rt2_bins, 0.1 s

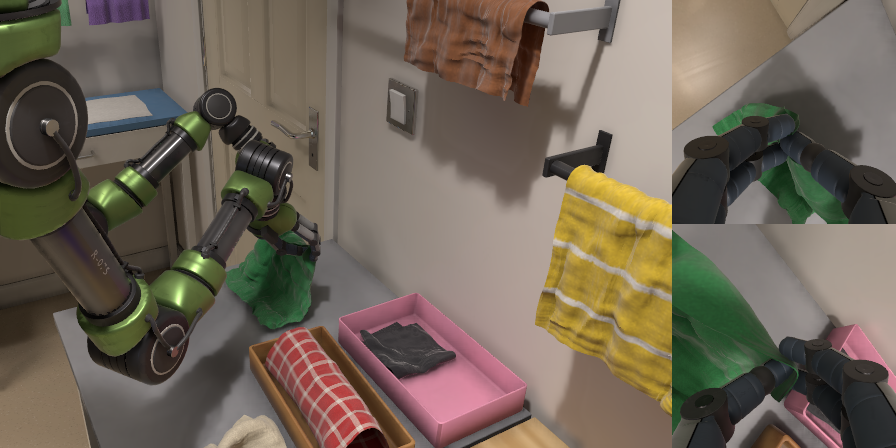R 567 71 146, 66 0 -75, 62 -57 54, 0, tips 0 -1 144, 12 5 147, -12 4 147. L 568 266 146, 12 0 -99, 76 -64 9, 0, tips 0 6 145, 12 -1 146, -12 -4 146. Base. Camera 46 -898 796, 45 76 -47, 86 -50 2

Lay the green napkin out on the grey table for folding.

0 134 129 123 128 131 128 255 128 128 128 128 128 128 128 128 128 134 128 123 128 130 128 255 128 128 128 128 128 128 128 128 128 128 128 128
